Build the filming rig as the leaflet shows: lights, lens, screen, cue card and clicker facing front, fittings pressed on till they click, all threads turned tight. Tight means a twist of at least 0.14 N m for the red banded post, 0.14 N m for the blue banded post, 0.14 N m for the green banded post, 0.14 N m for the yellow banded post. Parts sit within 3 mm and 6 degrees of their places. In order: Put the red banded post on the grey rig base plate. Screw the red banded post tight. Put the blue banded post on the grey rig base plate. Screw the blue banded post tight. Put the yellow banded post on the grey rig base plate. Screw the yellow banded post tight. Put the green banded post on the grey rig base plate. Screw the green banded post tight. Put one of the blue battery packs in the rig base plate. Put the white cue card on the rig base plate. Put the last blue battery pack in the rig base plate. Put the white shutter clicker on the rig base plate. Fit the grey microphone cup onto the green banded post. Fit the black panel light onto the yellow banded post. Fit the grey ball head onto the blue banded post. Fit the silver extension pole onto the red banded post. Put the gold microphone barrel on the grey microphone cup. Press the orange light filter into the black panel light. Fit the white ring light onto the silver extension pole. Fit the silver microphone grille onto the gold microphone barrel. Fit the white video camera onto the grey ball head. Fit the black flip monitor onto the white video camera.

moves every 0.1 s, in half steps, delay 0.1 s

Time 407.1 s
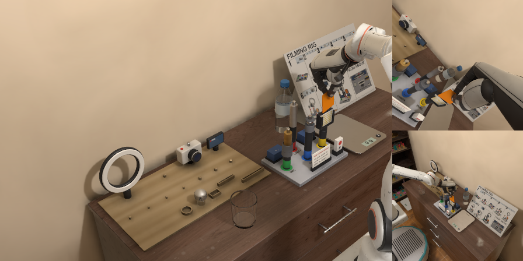C534 R596704604519595525435493576000t521558676i524576678m509564589r485561580l469559572e603620465

hold
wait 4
R500500498
R500502498500504502500
R500504498502506502500
R502504498502506502500
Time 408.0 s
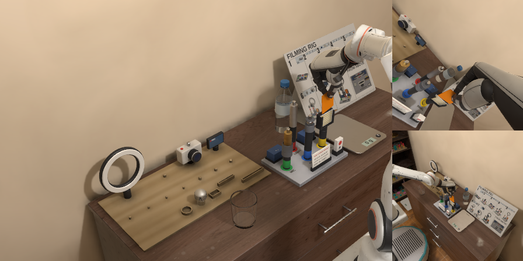C534 R596704604519595525437492577000t521558676i524576678m509564589r485561580l469559572e603620465

R502504498502504502500
R502502500502504502500
R500502500
R500500498
hold
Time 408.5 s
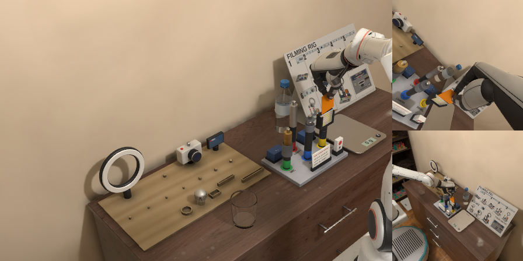C534 R596705604518595526440490579000t521558676i524576678m509564589r485561580l469559572e603620464

hold
hold
hold
hold
R500498498502500498500
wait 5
R502500500
R502504500
